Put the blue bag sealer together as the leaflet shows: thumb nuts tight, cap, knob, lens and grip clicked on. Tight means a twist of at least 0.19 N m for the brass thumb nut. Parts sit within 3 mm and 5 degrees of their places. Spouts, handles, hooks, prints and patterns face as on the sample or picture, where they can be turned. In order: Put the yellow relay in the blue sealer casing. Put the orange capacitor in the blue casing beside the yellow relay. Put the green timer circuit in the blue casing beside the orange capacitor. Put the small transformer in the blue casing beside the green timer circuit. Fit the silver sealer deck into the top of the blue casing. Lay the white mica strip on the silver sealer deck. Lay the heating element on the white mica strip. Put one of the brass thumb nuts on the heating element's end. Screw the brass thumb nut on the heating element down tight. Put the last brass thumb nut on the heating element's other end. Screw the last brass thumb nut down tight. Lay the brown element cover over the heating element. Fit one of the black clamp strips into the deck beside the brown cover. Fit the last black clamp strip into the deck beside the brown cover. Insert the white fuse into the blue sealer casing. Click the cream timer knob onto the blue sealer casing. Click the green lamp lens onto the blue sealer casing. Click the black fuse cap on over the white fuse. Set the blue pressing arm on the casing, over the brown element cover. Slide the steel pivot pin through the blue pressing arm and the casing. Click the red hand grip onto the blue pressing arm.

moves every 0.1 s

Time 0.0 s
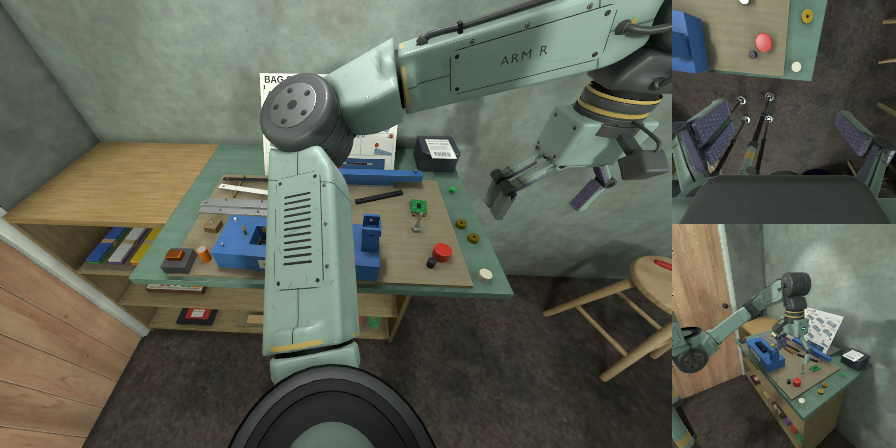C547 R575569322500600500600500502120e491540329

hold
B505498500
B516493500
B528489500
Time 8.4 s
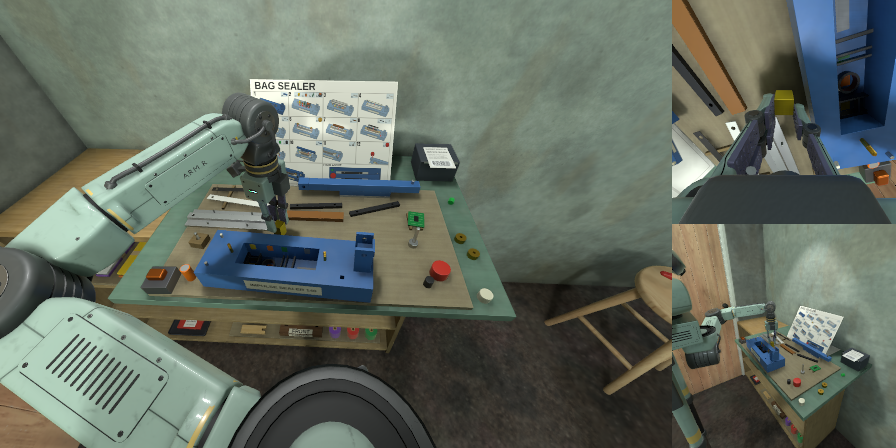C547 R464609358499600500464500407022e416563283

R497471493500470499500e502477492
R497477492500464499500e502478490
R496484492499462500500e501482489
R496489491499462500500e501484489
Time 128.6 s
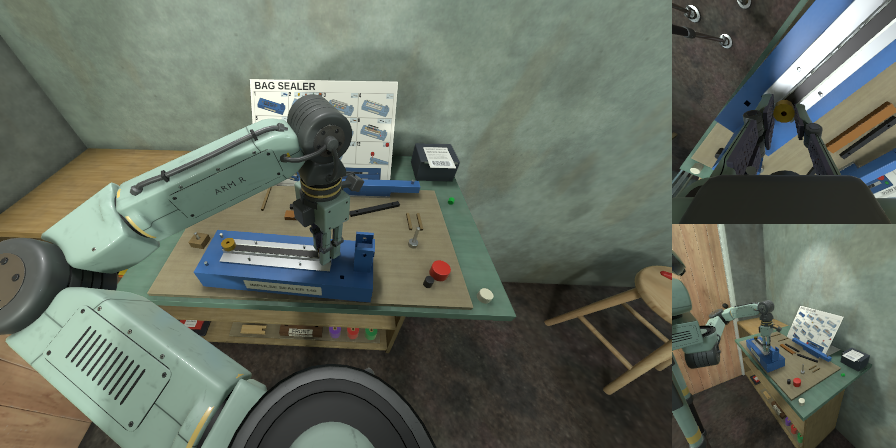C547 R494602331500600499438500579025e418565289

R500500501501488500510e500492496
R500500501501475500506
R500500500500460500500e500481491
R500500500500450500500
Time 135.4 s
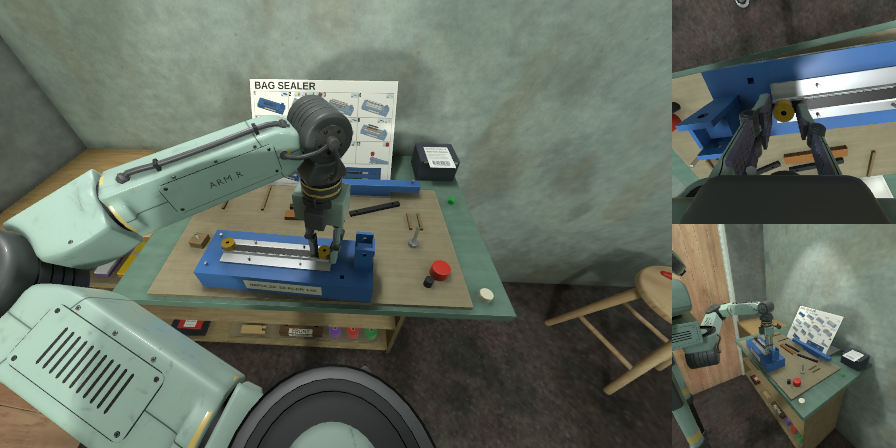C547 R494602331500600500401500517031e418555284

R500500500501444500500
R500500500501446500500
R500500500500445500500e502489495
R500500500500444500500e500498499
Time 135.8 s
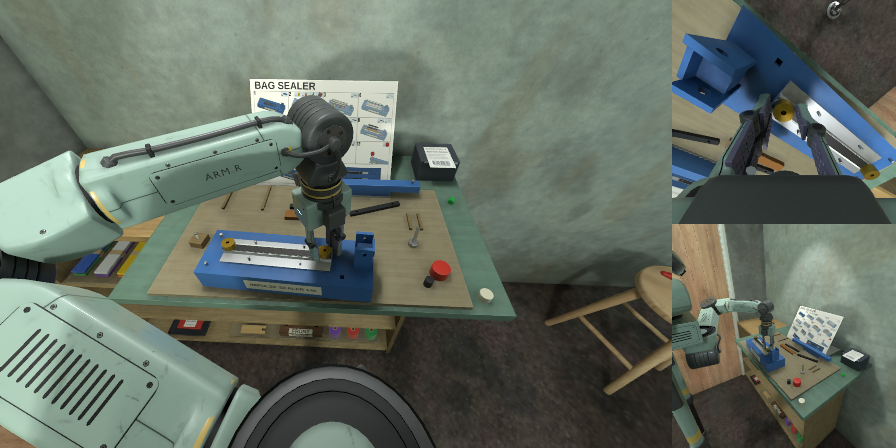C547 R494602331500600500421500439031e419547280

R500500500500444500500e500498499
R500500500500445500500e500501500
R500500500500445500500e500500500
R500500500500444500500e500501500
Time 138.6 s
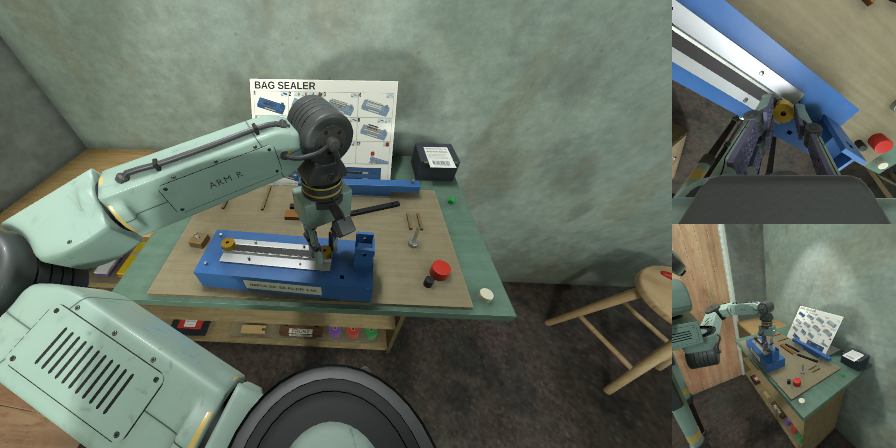C547 R494602331500600500593500538025e418557285

R500500499499555500500e500499500
R499500499500556500500e501498499
R499500499500555500500e500502500
R499500500500556500500e500501500
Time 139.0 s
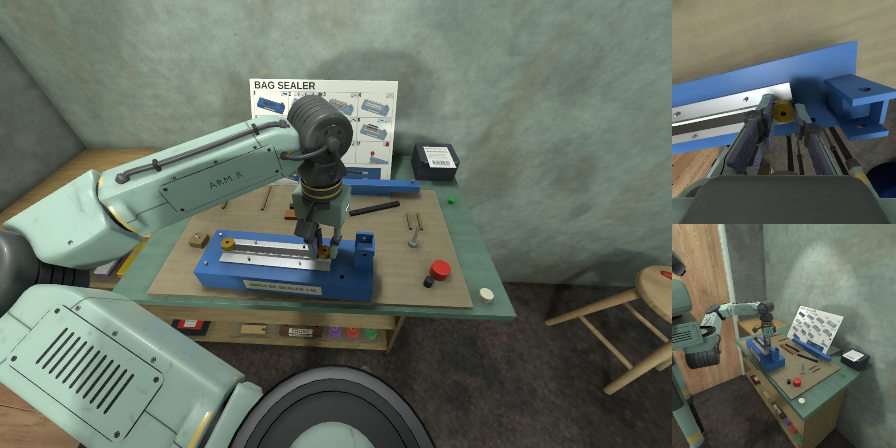C547 R494602331500600500590500457025e418557285

R499500500499555500500e500497499
R499500500499554500500e500499500
R499500500500554500500e500500500
R499500500500554500500e499502500
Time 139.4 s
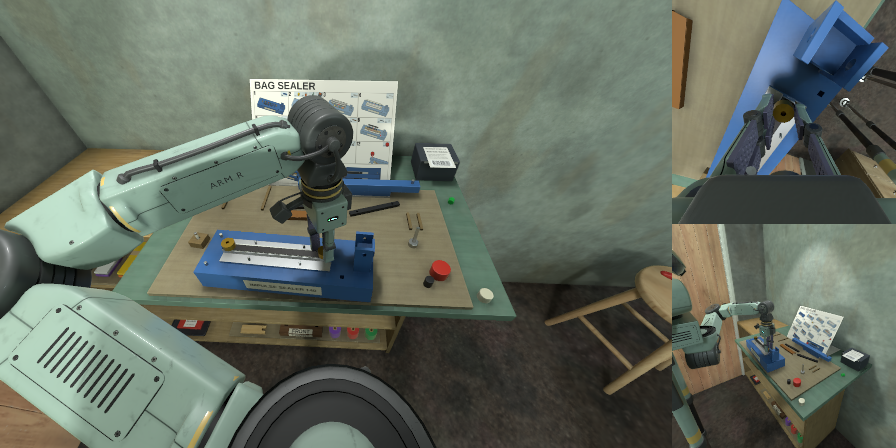C547 R494602331500600500530500404025e418557285

R499500501500556500500e500497498
R499500501500555500500e500501500
R499500501500554500500e500500500
R499500501500555500500e500500500
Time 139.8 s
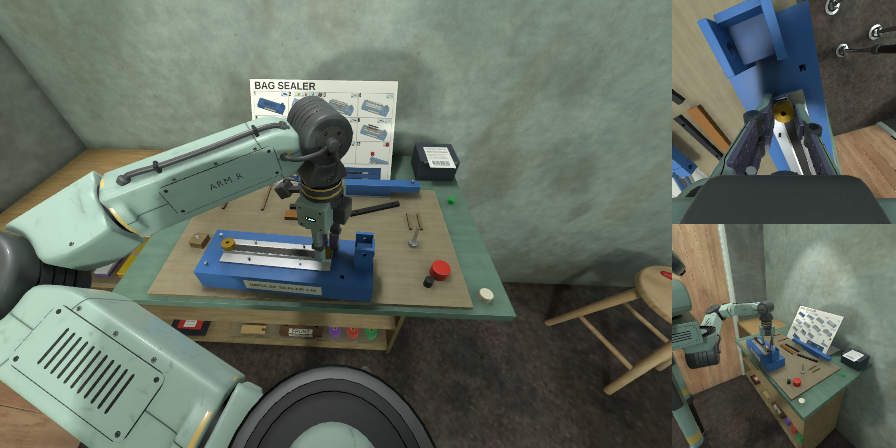C547 R494602331500600500449500414025e418557285

R500500501500554500500e500498499
R500500501500552500500e500504502
R500500501500541500500e500502501
R500500501500526500500e501494498
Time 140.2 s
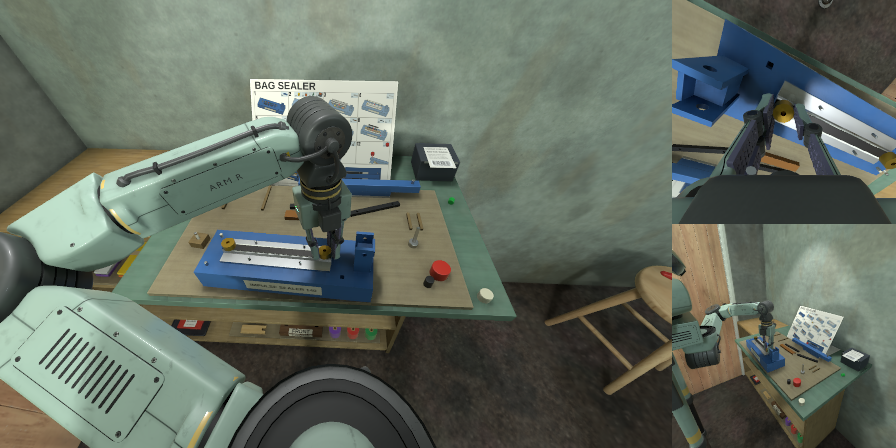C547 R494602331500600500405500470025e418558285

R500500501500520500500e501495499
R500500501500519500500
R500500501500519500500
R500500501500518500500e500506503
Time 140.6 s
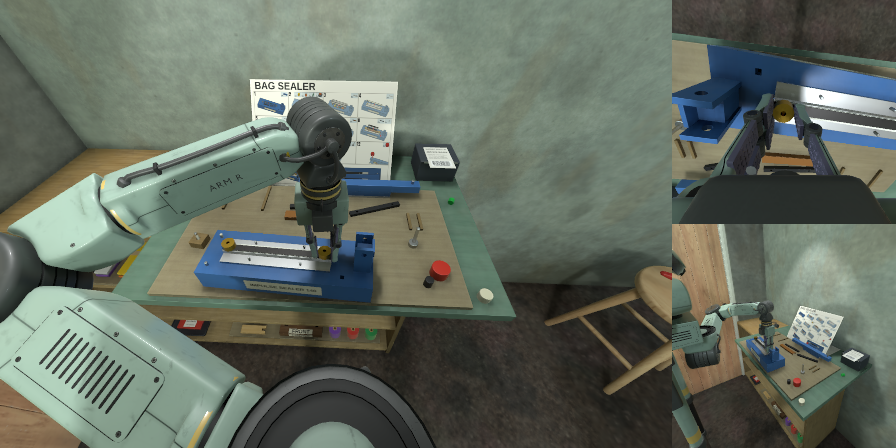C547 R494603331500600500400500499025e418559285

R501500501500518500500e501495499
R501500501500518500500e501489496
R501500501500519500500
R500500501500518500500e500504502
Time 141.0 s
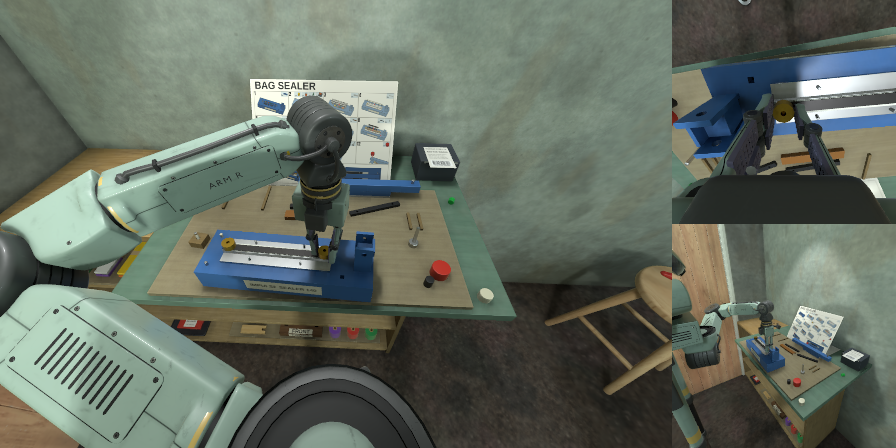C547 R494602331500600500403500526025e418557285

R500500500500518500500
R501500500500519500500
R501500500500519500500
R501500500500518500500e499507503
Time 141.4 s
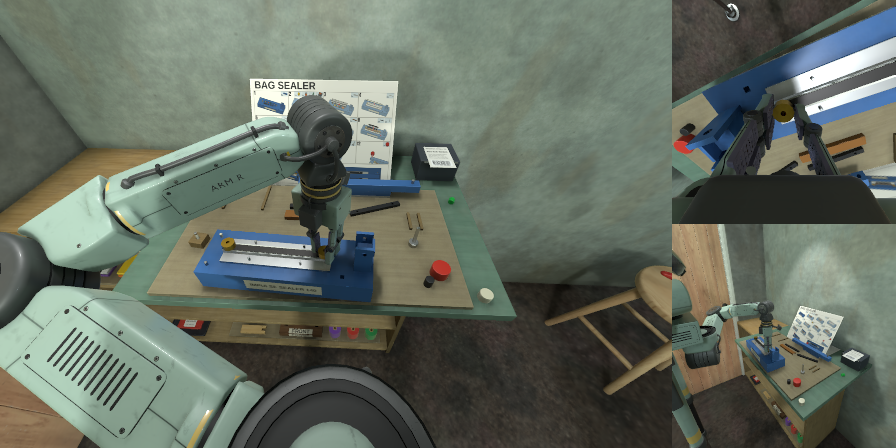C547 R494602331500600500414500551025e418561286

R501500500500519500500
R501500500500519500500
R501500500500519499500e500506502
R501500500500517499500
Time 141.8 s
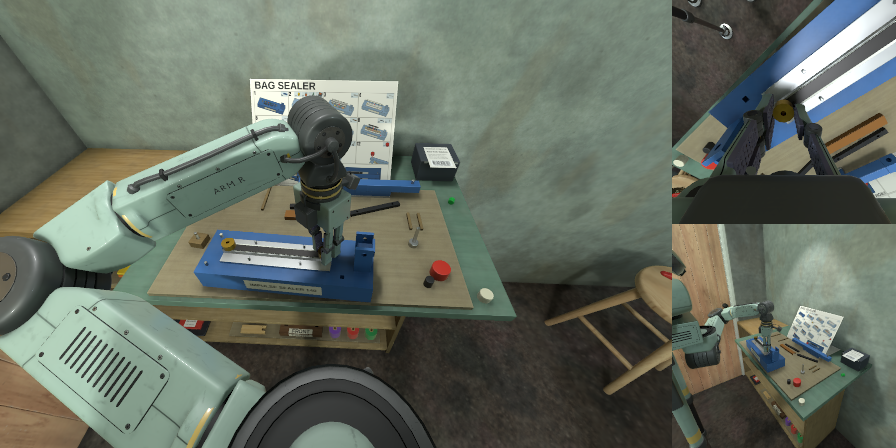C547 R494602331500600500431500573025e418564288

R501500500500511500500
hold
hold
R500500500500490500510
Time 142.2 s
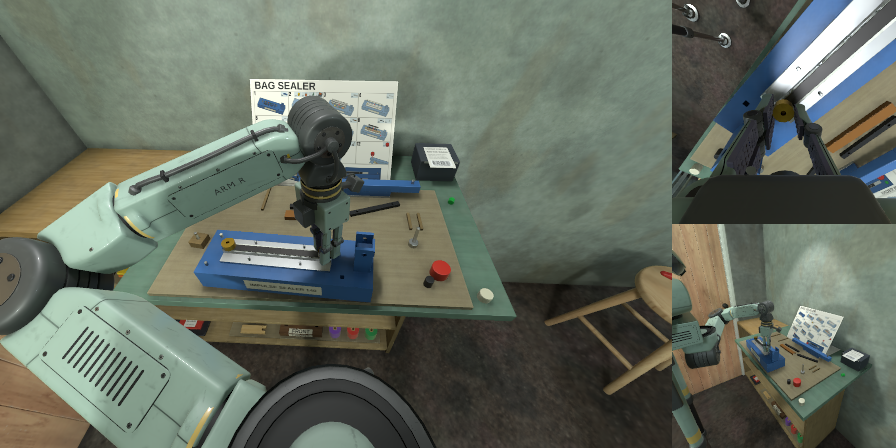C547 R494602331500600500439500579025e418565288

R500500500500479500506
R500500500500467500500e499486493
R500500500500458500500
R500500500500454500500e501478490
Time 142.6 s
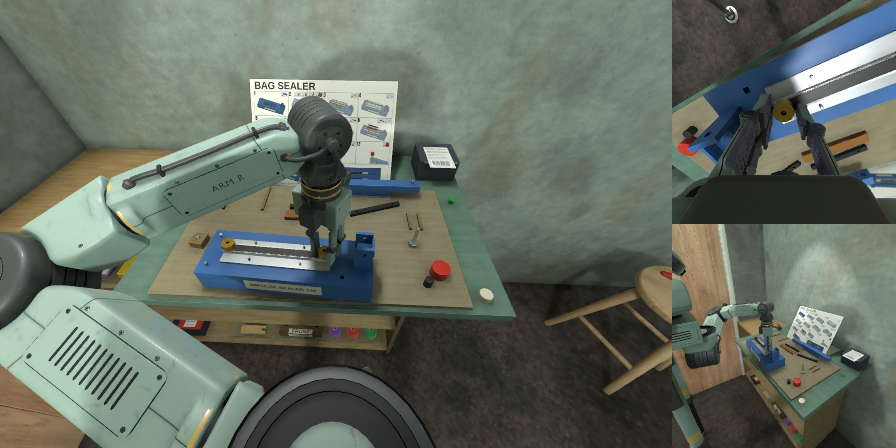C547 R494603331500600500410500544031e418560286

R500500500500455500500
R500500499500463500500e501483491
R500500500500476500487
R500499500500496500500
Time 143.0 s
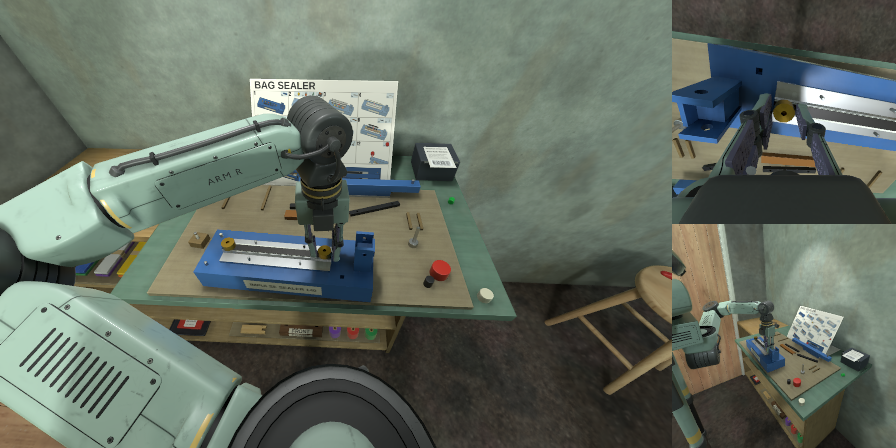C547 R494602331500600500400500491029e418552283

R500499500500514500500
R500500500500522499500e498510503
R500500500500524499500
R500500500500525500500
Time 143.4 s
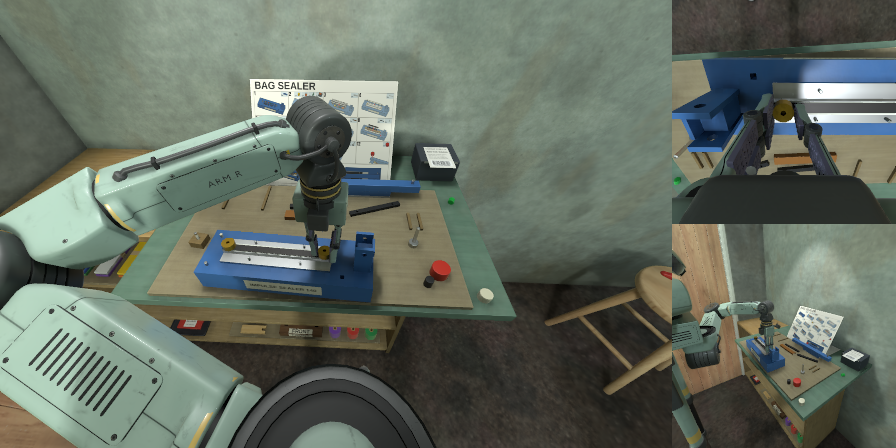C547 R494603331500600500401500517025e418556284

R501500500500523500500e499509504
R501500500500514500500
hold
hold
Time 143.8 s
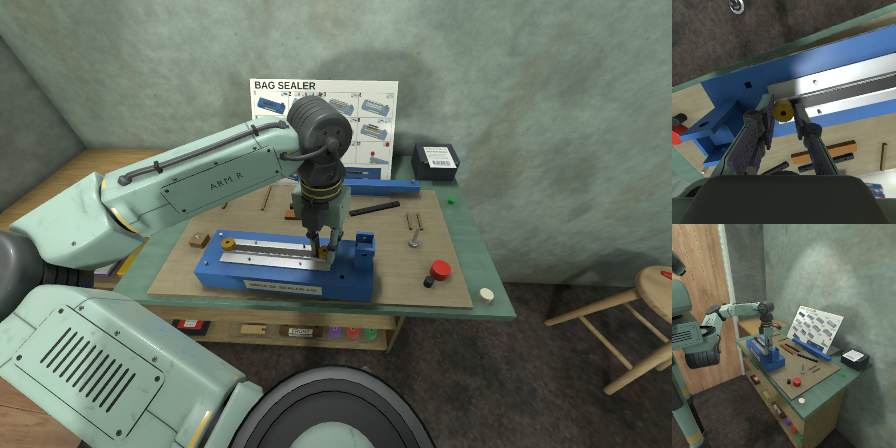C547 R494602331500600500407500538025e418558285

R501500500500509500500
R501500500500517500500
R501500500500520500500
R501500500500521500500e500508504
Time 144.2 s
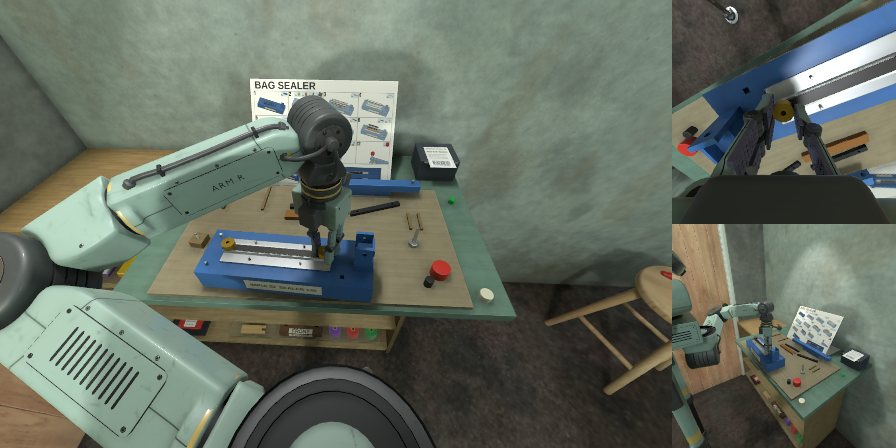C547 R494602331500600500416500555025e418561287

R500500500500521500500
R500500500500519500500
R501500500500512500500
hold
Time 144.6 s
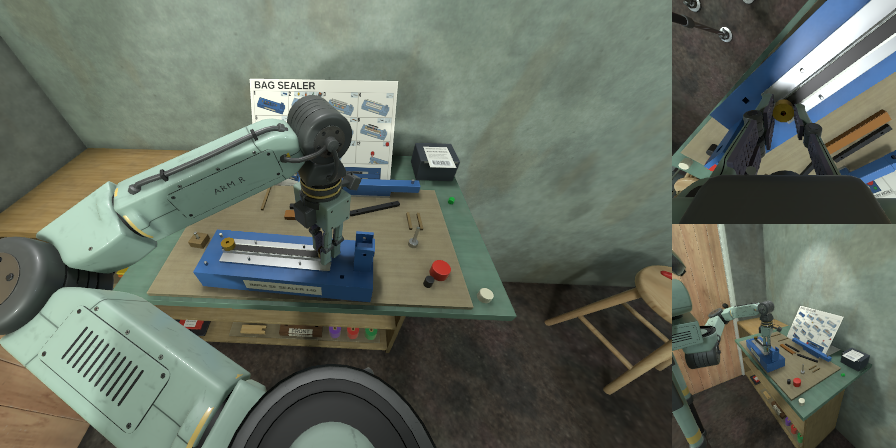C547 R494602331500600500432500574025e418564288

hold
R500500500500501499510
R500500500500501499508
hold
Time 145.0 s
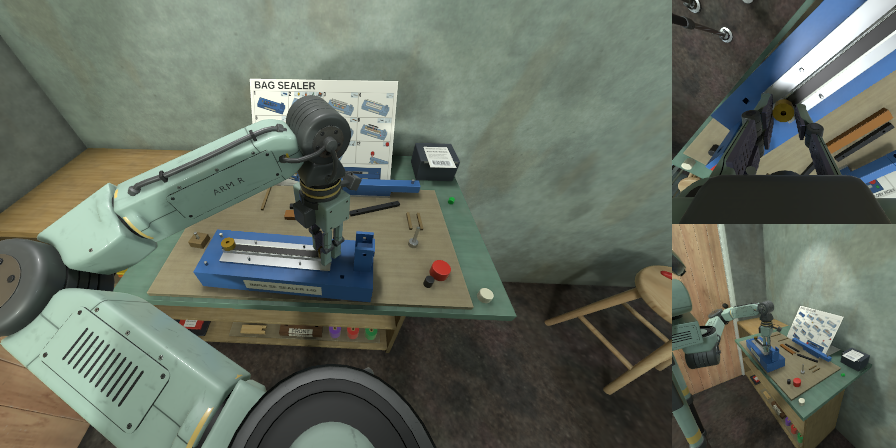C547 R494602331500600500433500574031e418565288

hold
R500498500
R500490500500499500500e501491499
R500483500500497501506
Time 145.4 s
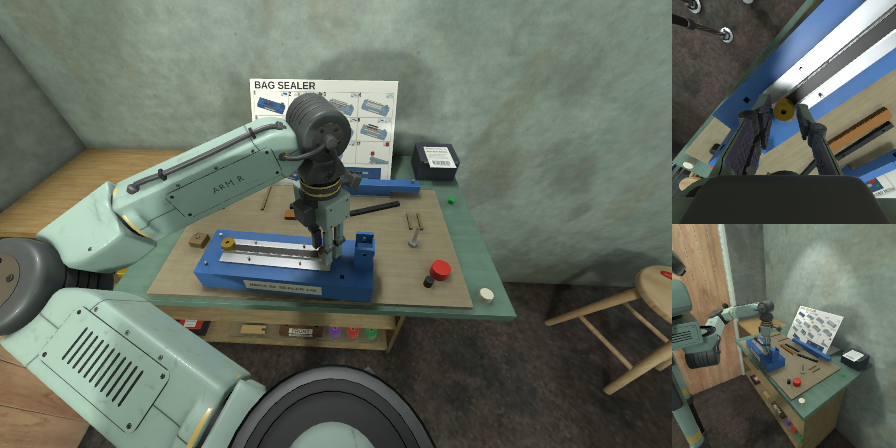C547 R494601331501600500433501574033e418564288

R499482503500489501500
R499486506500480500500
R498493509500471500500e502482495
R498500510500465500500e502481494
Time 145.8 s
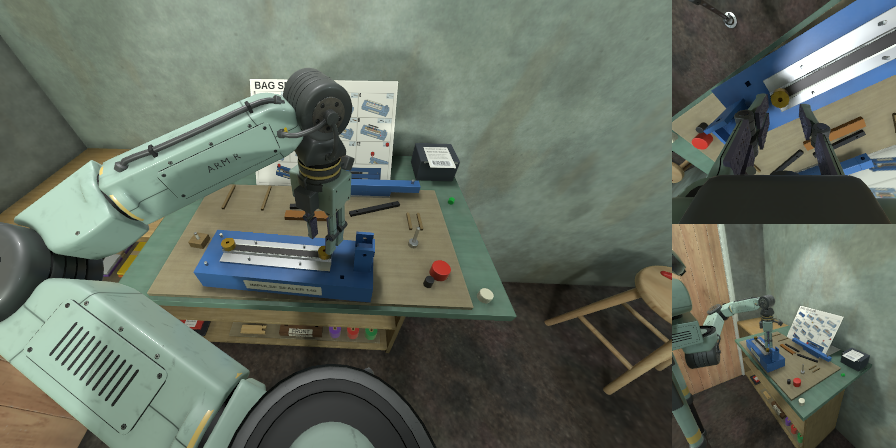C547 R493595333500600500415500552039e419556287

R498503511500463500500e503483495
R498505511501462500500e503486496
R498505511501462500500e503485495
R498504511500462500500e504484496
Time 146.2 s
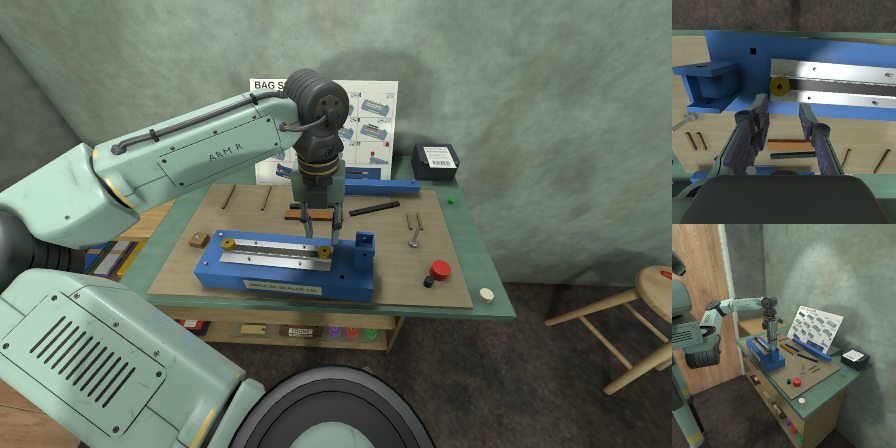C547 R493597338500600500400500498039e421549285

R498504511500462500500e505484497
R498505511500461500500e504489500
R498504511501462500500e501502505
R498504511501462500500
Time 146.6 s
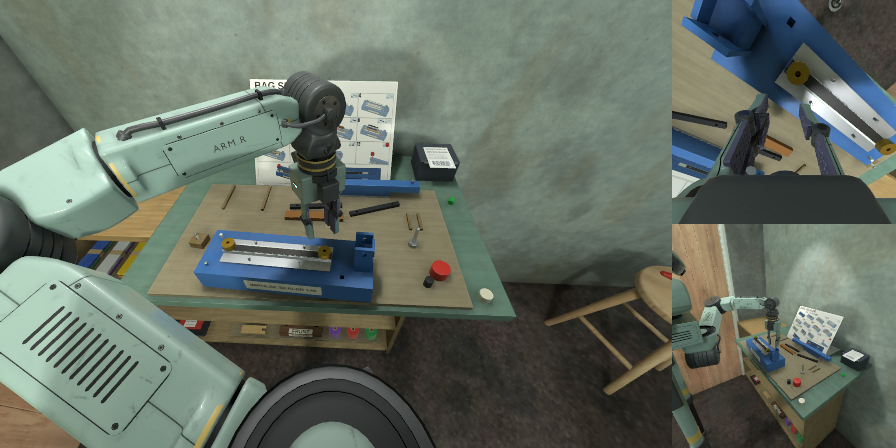C547 R492599343500600500417500444039e422546286

R498505511500463500500e501506507
R498505510500462500500e502505507
R498505511500462500500
R498504511500462501500e503500506
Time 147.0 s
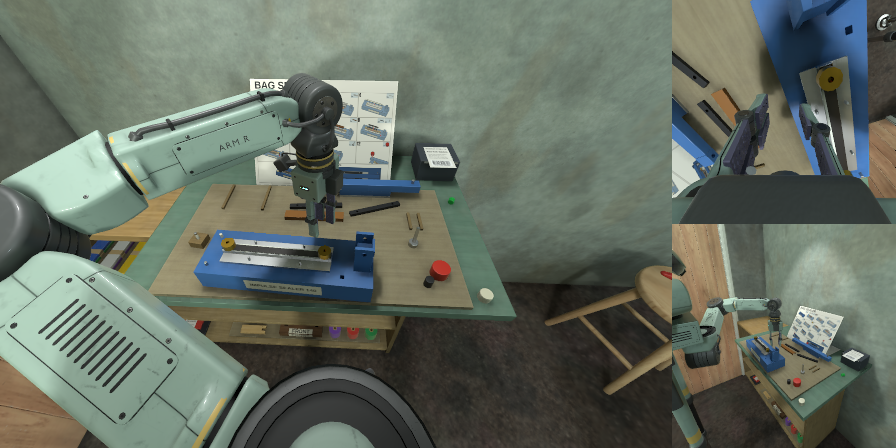C547 R491601348500600500461500408039e423547288

R498504511500462501500e502505508
R498505511501462500500e502500504
R497504511501462500500e502499503
R498504510500463500500e501507507
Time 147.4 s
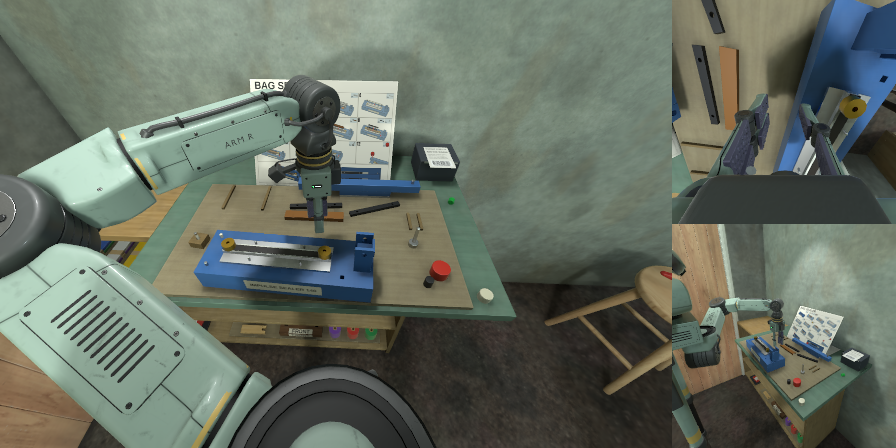C547 R490603353500600500518500402039e424547291

R499505511500462500500
R498505511500462500500
R498504510500462500500
R498504511501462500500e502505506
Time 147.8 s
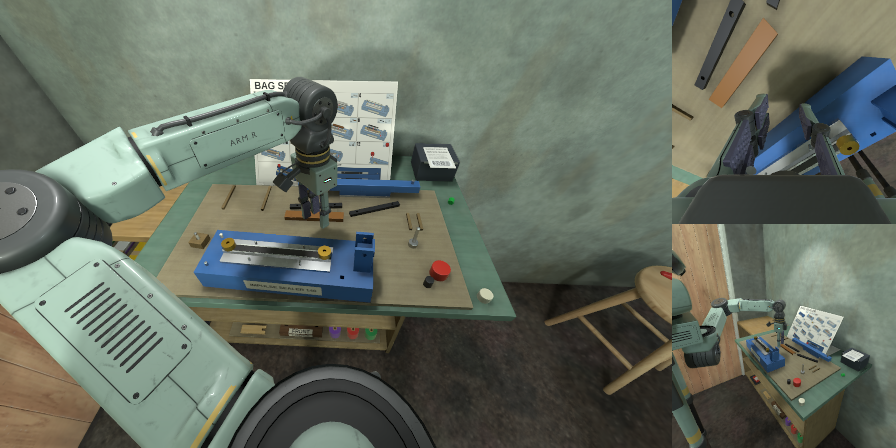C547 R489605357500600499569499427039e426548293

R498504511501462501500
R498505511500462500500
R498504511500462500500
R498504511500463500500e502507507
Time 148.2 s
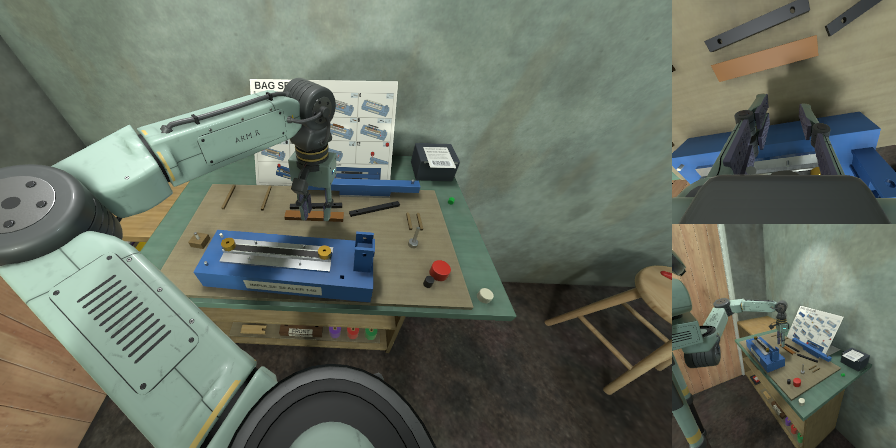C547 R489607362500600500597500476039e427548296

R498505511500462500500
R498505511501462500500
R498504510501462501500
R498504511500462500500e504501506
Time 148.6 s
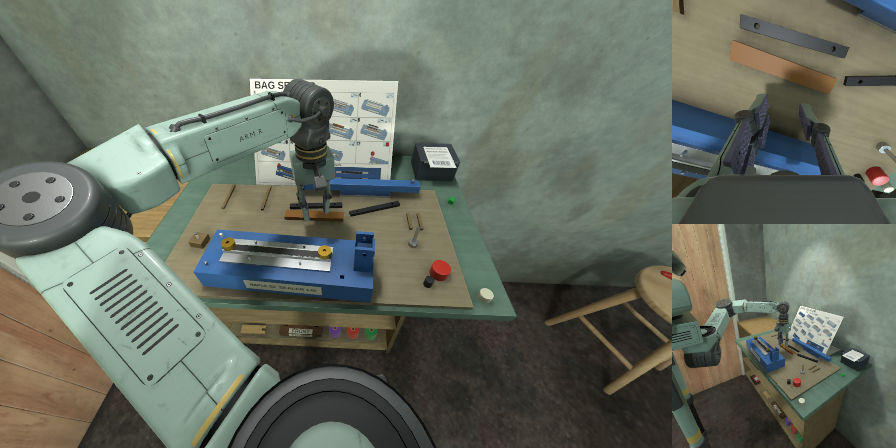C547 R488608367500600500595500533039e429549299

R498505511500462500500e502507507
R498505511500462500500
R498504511501461500500
R498504511501462500500
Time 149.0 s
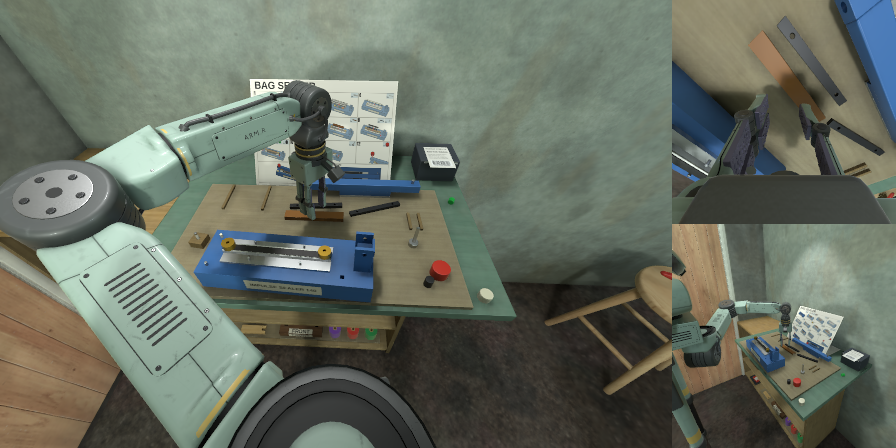C547 R487611372500600500562500579039e430550301

R498505511500463500500e506493504
R498505510500466500500e504500505
R498507507500473501500e500512506
R499509505500481500500
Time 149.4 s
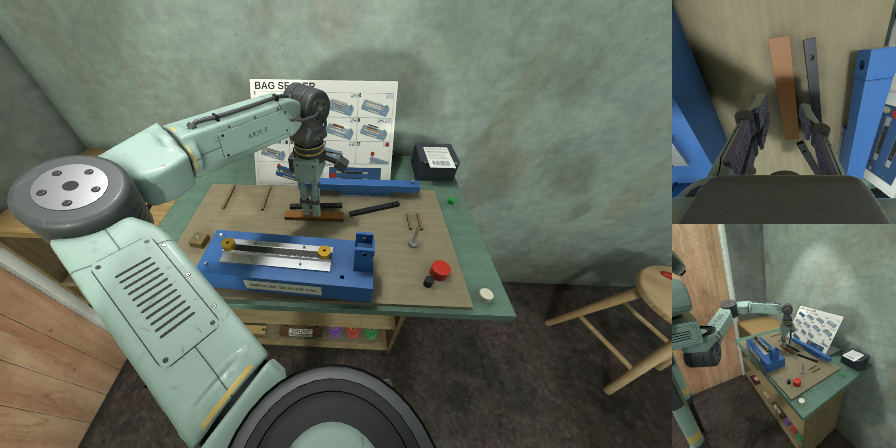C547 R486613376500600500516500599039e432552304

R500510504501489500500
R500509501
R500505500500499500500
hold
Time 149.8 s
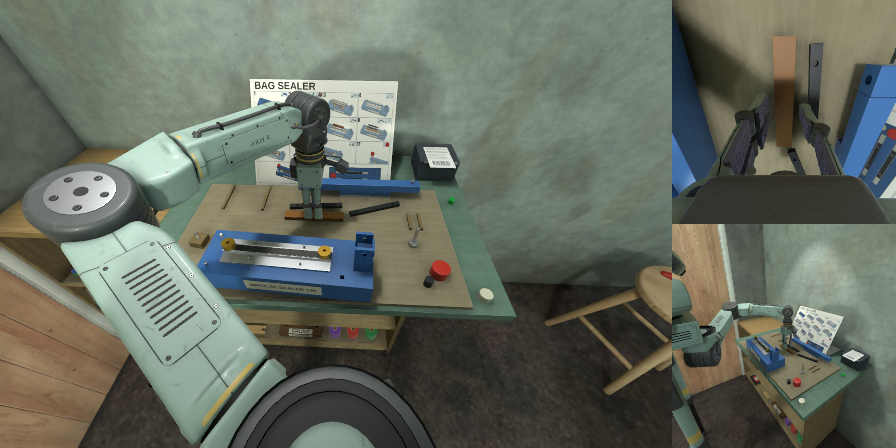C547 R486617377500600500506500600039e432554305

hold
hold
R499505500500500500494
R499510500
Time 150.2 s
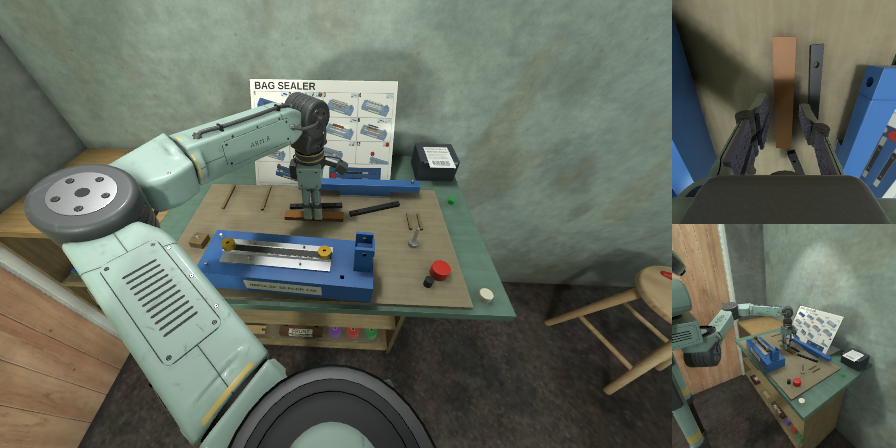C547 R486618377500600500506500600036e431554305

R499512500
R499511500
R500508500
R500505500
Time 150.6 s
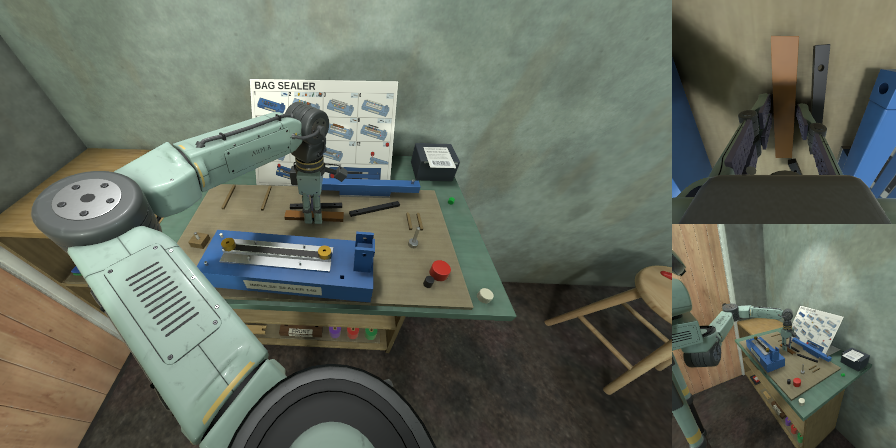C547 R486622377500600500506500600033e431557305

R500502500
R500501500
R500500500500500500491
R500500500
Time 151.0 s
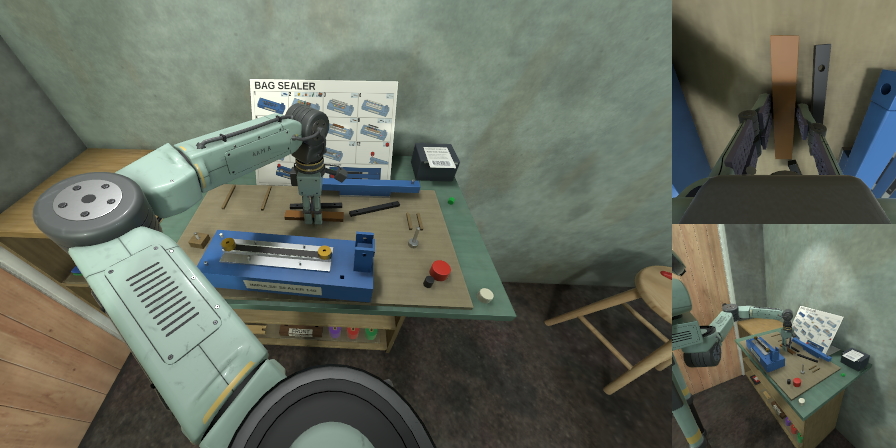C547 R486623377500600500506500600031e431557305

hold
hold
hold
hold
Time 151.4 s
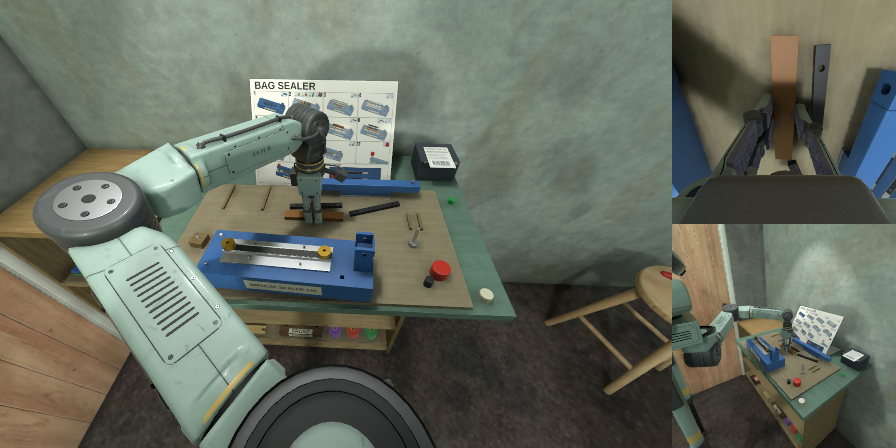C547 R486623377500600500506500600026e431557305

R500490500
R499479498e501487496
R496470488e496482487
R491466475500501500500e489481476
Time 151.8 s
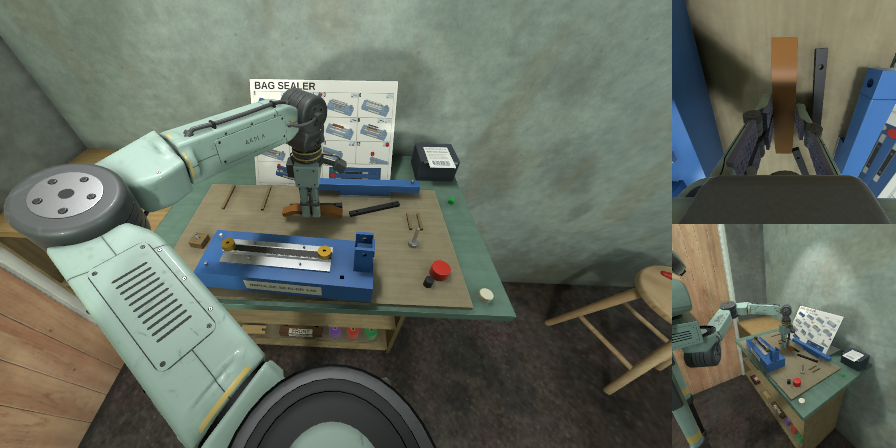C547 R484613373500600500506500600026e430552302

R485465462500502500500e483481464
R482466453500502500500e480482456
R481467448499502500500e481484451
R481469447499503500500e483487449
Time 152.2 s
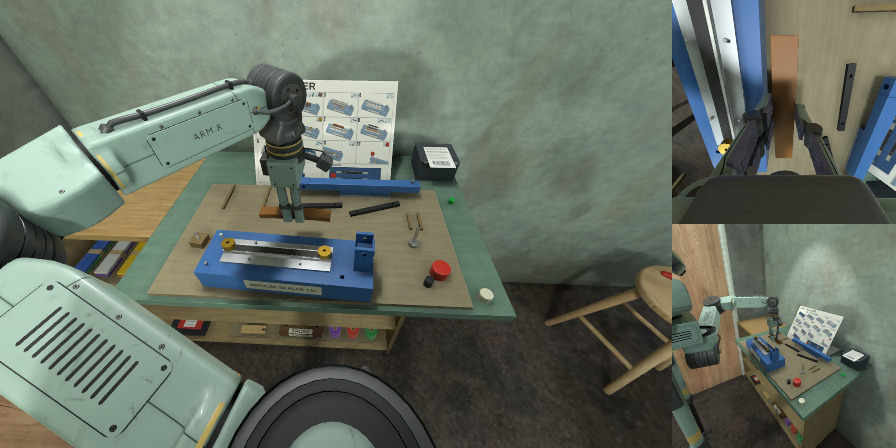C547 R476598353500600501509499600026e422544284

R481477449e485494451
R482486453499502500500e487499454
R487501465
R493513479
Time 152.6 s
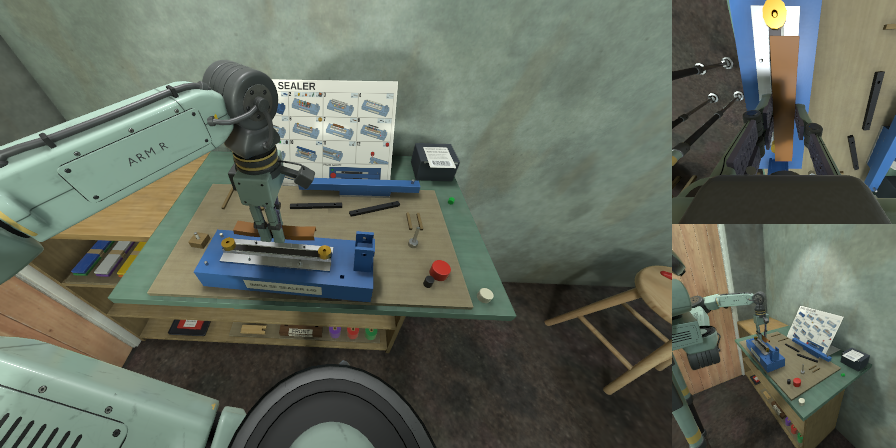C547 R469594335500600501512499599026e416544265

R496515490
R498511497499501500500
R500506499
R501502500
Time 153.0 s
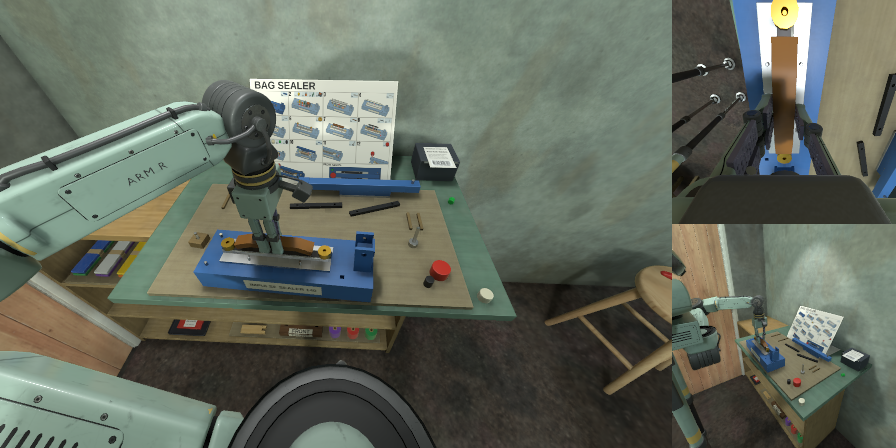C547 R469598334500600500513500599026e414546262

hold
hold
hold
R500500500500499500500
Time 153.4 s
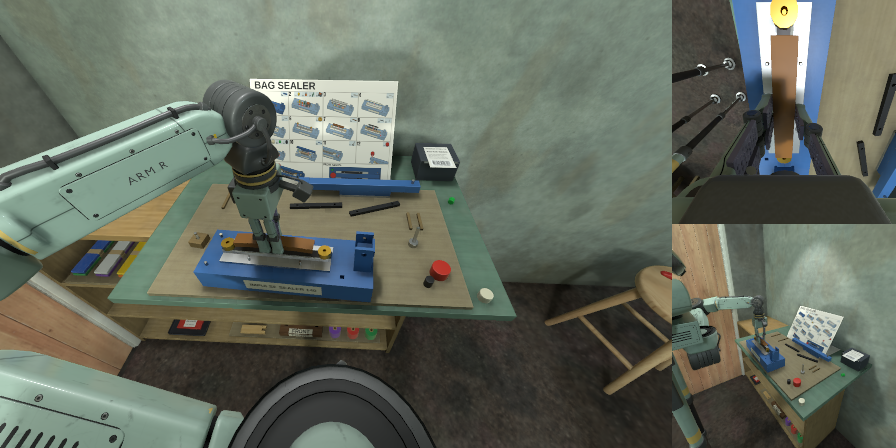C547 R469598334500600500513500599026e414546262

R500501500
R500503499
R500505499500500501500
R500505500
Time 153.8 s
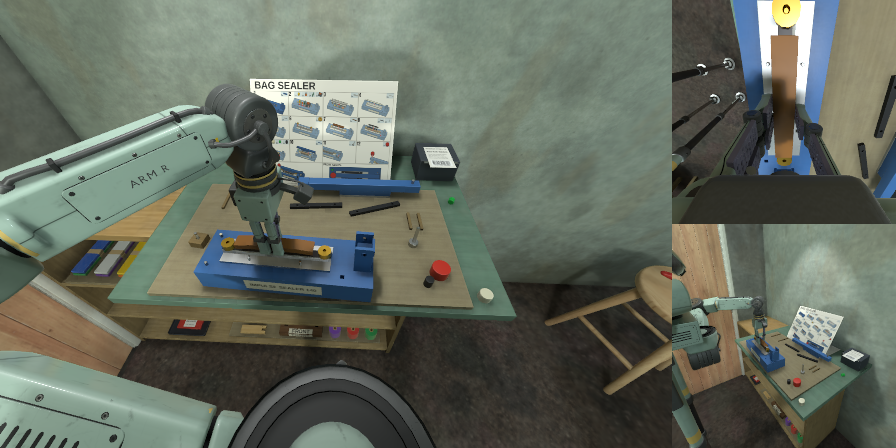C547 R469600334499600500512500599026e414546262

R500505500
R500506500
R500506500
R500505500
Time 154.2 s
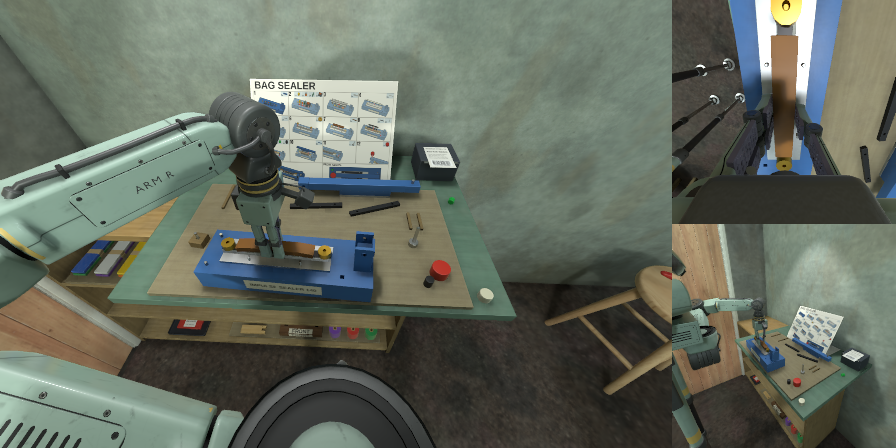C547 R469602334499600500512500599026e414547263

R500505500
R500505500
R500505500
R500505500
